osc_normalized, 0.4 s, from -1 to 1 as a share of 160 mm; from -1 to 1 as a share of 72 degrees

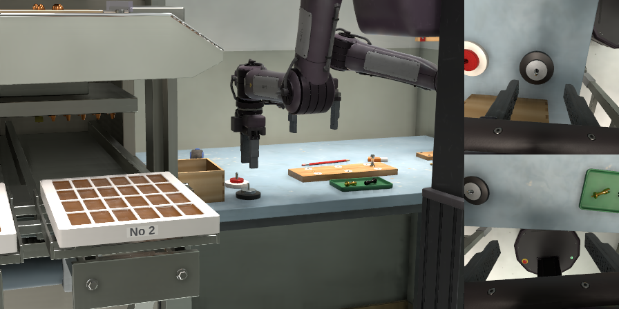R 443 8 962, 0 0 -100, 0 -100 0, 110. L 498 161 876, 0 0 -100, -99 17 0, 58. Camera -1182 1053 1272, 88 -44 -20, -45 -89 0

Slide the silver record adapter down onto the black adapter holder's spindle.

[0.000, 0.000, 0.000, 0.000, 0.000, 0.000, -1.00, -0.003, -0.002, 0.142, 0.000, 0.000, 0.000, -0.05]
